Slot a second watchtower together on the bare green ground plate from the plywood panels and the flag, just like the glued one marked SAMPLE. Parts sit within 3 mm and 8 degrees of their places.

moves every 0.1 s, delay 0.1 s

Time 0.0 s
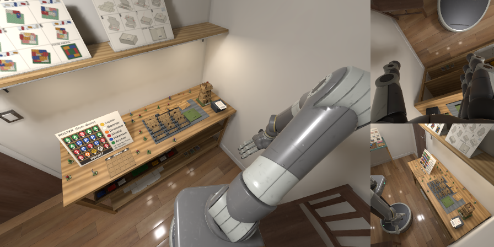C550 R613693353500600500400500491152t500408676i530590678m500590678r470590678e582544304

hold
Ri500503499r500503499
Ri500513494r500513494
Ri500520490r500520490
Ri500528483r500528483
Ri500522485r500522485
Ri500512491r500512491
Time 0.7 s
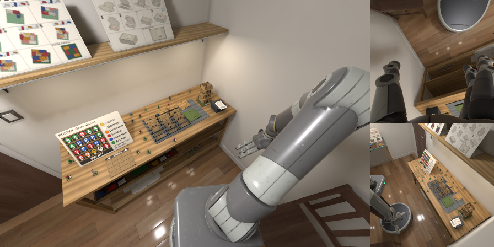C550 R613693353500600500400500491152t500407676i530615665m500590678r470615665e582544304

Ri500506495r500506495
Ri500503497r500503497
Rt500501500m500499500
R500499500t500509500i500502498m500491500r500502498
R500498500t500512500m500488500
Rt500511500m500489500
Rt500509499m500490499
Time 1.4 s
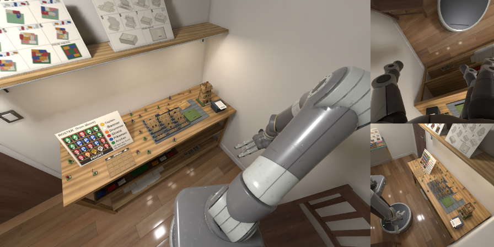C550 R613692353500600500400500491140t500417677i530622660m500580679r470622660e582543304

Rt500507499m500489499
Rt500507499m500489499
Rt500507500m500488500
Rt500507500m500487500
Rt500508500m500487500
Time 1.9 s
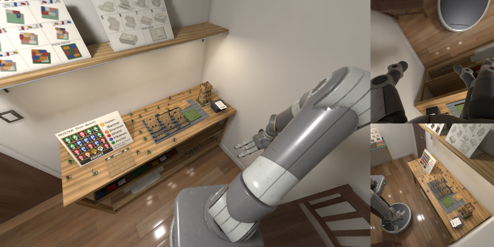C550 R613692353500600500400500491115t500427676i530622660m500565678r470622660e582543304

Rt500509500m500488500
Rt500509500m500488500
R500499500t500509500m500488500
Rt500509500m500488500e498502497
Rt500510500m500488500e496504496
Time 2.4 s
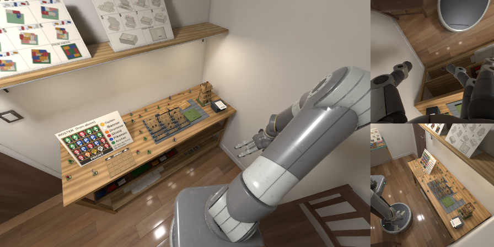C550 R613692353500600500400500491085t500438676i530622660m500546678r470622660e582543303

Rt500510500m500488500e495504495
Rt500510500m500488500e495505494
Rt500511500m500488500e494507493
Rt500512500m500488500e493508493
R500499500t500512500m500490500e492508492
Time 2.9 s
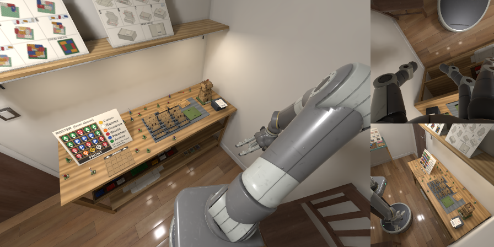C550 R613685353500600500400500491051t500453676i530622660m500527678r470622660e579539301

Rt500512500m500495500e492510492
Rt500512500m500496500e491511491
Rt500513500m500498500e491512491
Rt500513500e491512491
Rt500506500e491513492
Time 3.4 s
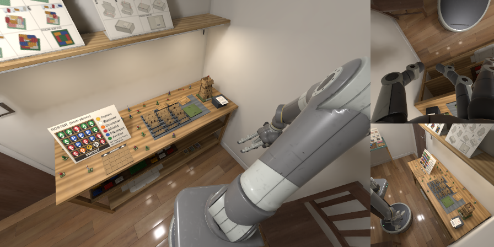C550 R613675353500600500400500491025t500470676i530622660m500518678r470622660e574535296

Rt500504498i500502498m500492497r500502498e491513492
Rt500503500i500503497m500500501r500503497e491513492
Rt500505499i500502498m500495499r500502498e491514492
Rt500511497i500499500m500488495r500499500e491515492
Rt500501500i500504497m500502500r500504497e491515493
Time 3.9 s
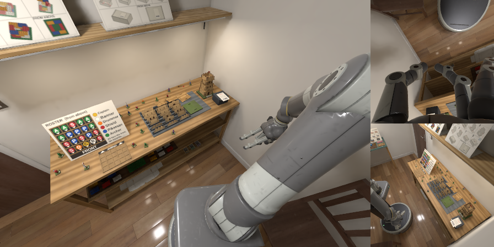C550 R613665353500600500400500491015t500477676i530621660m500515678r470621660e569532291

Rt500500501m500506502e491515493
Rt500498502i500508493r500508493e492516493
Ri500504496r500504496e492516494
Re493513495
R500501500m500501500e495511496
